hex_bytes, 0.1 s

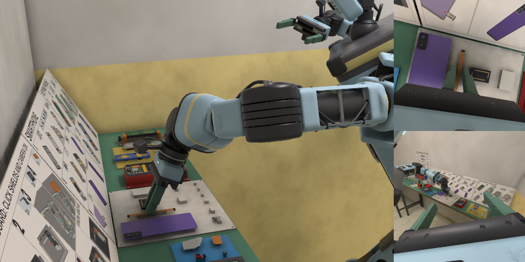R 308 140 1524, -75 7 -65, -63 -37 69, 110. L -128 476 984, -43 90 -12, -24 1 97, 16. Base. Camera 501, -1 29 96, 100 4 0

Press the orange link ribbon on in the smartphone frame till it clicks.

800800800800800800000800800800800800800D9D800800800
